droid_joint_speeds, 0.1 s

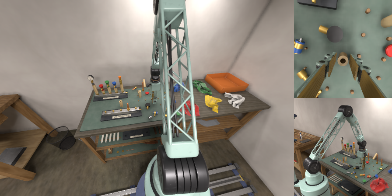R joints 42 41 117 -1 21 -96, 530 -455 54, 0 0 -100, 81 -58 0, 46. Torso joints 149. Base. Head -45 41. Camera 39 150 766, 53 -53 -66, -71 -70 0

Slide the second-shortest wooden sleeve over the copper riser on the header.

[-0.01, 0.01, -0.01, 0.00, -0.01, 0.01, 0.74, 0.000, 0.000, 0.000, 0.00, 0.00, 0.00]
